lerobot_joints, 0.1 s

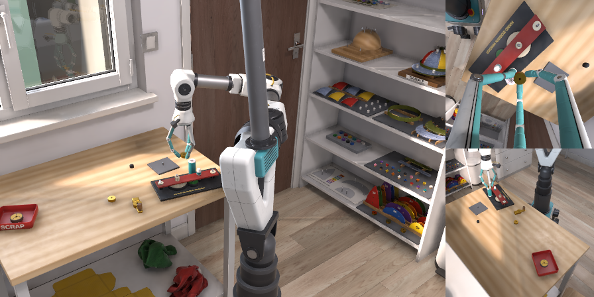R joints 83 75 -67 115 -90 100 -113, 440 -322 893, 1 0 -100, 89 -46 1, 24, tips 0 -18 199, 17 10 199, -15 9 199. Torso joints 257. Base. Camera -378 1152 1854, 35 -80 -49, -91 -41 1
{"j1.pos": 82.7, "j2.pos": 74.8, "j3.pos": -66.6, "j4.pos": 115.1, "j5.pos": -90.3, "j6.pos": 99.8, "j7.pos": -113.3, "grip.pos": 14, "thumb_x.pos": 0.0, "thumb_y.pos": -18.4, "thumb_z.pos": 198.9, "index_x.pos": 17.0, "index_y.pos": 9.9, "index_z.pos": 199.2, "middle_x.pos": -14.9, "middle_y.pos": 8.6, "middle_z.pos": 199.0, "t1.pos": 256.7, "forward.pos": 0.0, "left.pos": 0.0, "turn_left.pos": 0.0}

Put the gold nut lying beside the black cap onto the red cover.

{"j1.pos": 79.2, "j2.pos": 86.5, "j3.pos": -66.2, "j4.pos": 124.6, "j5.pos": -88.0, "j6.pos": 95.9, "j7.pos": -143.7, "grip.pos": 5, "thumb_x.pos": 0.0, "thumb_y.pos": -9.5, "thumb_z.pos": 196.5, "index_x.pos": 5.5, "index_y.pos": 3.1, "index_z.pos": 195.6, "middle_x.pos": -3.7, "middle_y.pos": 0.9, "middle_z.pos": 194.5, "t1.pos": 256.6, "forward.pos": 0.0, "left.pos": -0.2, "turn_left.pos": 0.0}
